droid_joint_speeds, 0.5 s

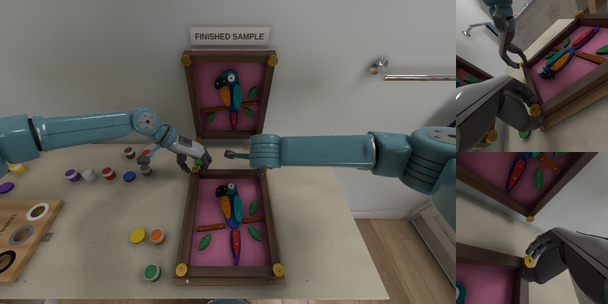R joints 84 25 -98 103 38 -92 110, 524 -114 63, 0 -1 -100, 89 -46 0, 30, tips 15 24 125, 24 69 125, 6 69 125. L joints 90 36 -103 84 112 -43 -48, 523 106 63, 0 1 -100, -13 99 1, 30, tips 15 -24 124, 24 -69 125, 6 -69 125. Torso joints 261. Base. Head 0 49. Camera 164 0 553, 66 0 -75, 0 -100 0

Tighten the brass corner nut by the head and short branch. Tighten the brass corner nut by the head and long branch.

[0.10, 0.34, -0.14, 0.17, -0.06, 0.84, -0.90, 0.68, 0.000, 0.000, 0.000, 0.000, 0.000, 0.000, 0.000, 0.000, 0.000, 0.15, 0.09, -0.26, 0.52, -1.63, 0.26, 2.52, 0.69, 0.000, 0.000, 0.000, 0.000, 0.000, 0.000, 0.000, 0.000, 0.000, 0.001, 0.000, 0.000, 0.000, 0.00, 0.00]
